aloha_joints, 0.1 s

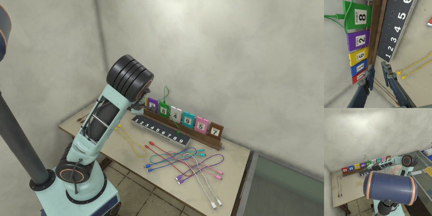R joints 45 31 67 135 48 -1 4, 467 221 168, 40 53 -75, -53 -53 -66, 23. Torso joints 346. Base. Camera -59 -457 865, 57 53 -62, 70 -72 3
[0.790, 0.533, 1.161, 2.349, 0.842, -0.022, 0.075, 0.17, 0.346, 0.000, 0.000, 0.000]

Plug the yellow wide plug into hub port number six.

[0.805, 0.579, 1.168, 2.352, 0.902, 0.008, 0.137, 0.17, 0.346, 0.000, 0.000, 0.000]
